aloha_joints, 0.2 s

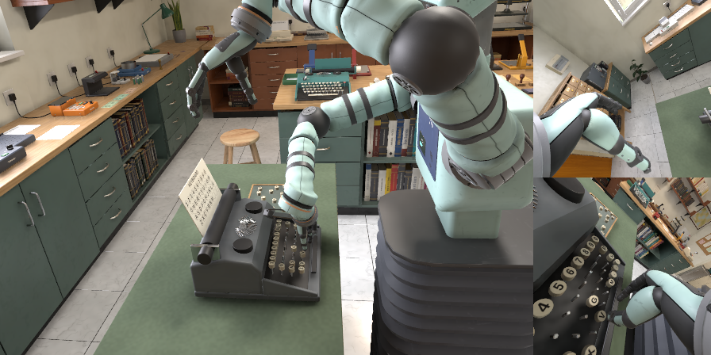R joints 77 14 -88 86 134 -134 -112, 353 -21 75, 2 7 -100, -32 -94 -7, 12, tips 13 22 105, 13 56 105, 5 37 62. L joints 138 72 -99 97 134 -115 115, 469 241 544, 0 0 -100, -87 -50 0, 81, tips 13 10 103, 18 -89 104, 3 -90 105. Torso joints 321. Base. Camera 306 888 746, 14 -88 -46, -99 -12 -7
[2.410, 1.254, -1.726, 1.699, 2.333, -2.005, 2.008, 1.00, 0.013, 0.010, 0.103, 0.018, -0.089, 0.104, 0.003, -0.090, 0.105, 1.352, 0.242, -1.538, 1.493, 2.342, -2.338, -1.961, 0.14, 0.013, 0.022, 0.105, 0.013, 0.056, 0.105, 0.005, 0.037, 0.062, 0.321, 0.000, 0.000, 0.000]

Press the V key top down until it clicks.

[2.411, 1.253, -1.726, 1.699, 2.334, -2.005, 2.008, 1.00, 0.013, 0.010, 0.103, 0.018, -0.089, 0.104, 0.003, -0.090, 0.105, 1.353, 0.241, -1.538, 1.491, 2.344, -2.339, -1.962, 0.14, 0.013, 0.022, 0.105, 0.013, 0.056, 0.105, 0.005, 0.037, 0.062, 0.321, 0.000, 0.000, 0.000]
